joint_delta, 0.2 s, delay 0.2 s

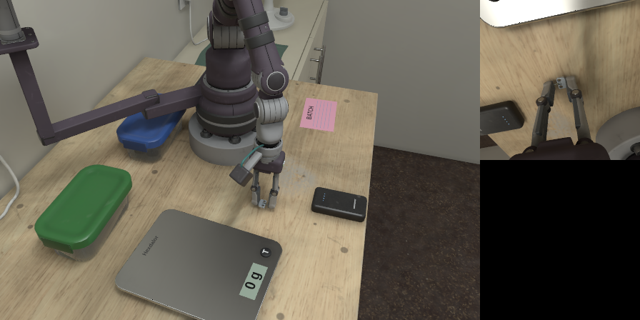R joints 24 39 20 126 13 16 33, 205 -35 925, 0 0 -100, -71 -71 0, 17. Camera 646 -330 1465, -66 37 -65, 48 88 1

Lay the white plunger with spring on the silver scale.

R589484432357464649347496
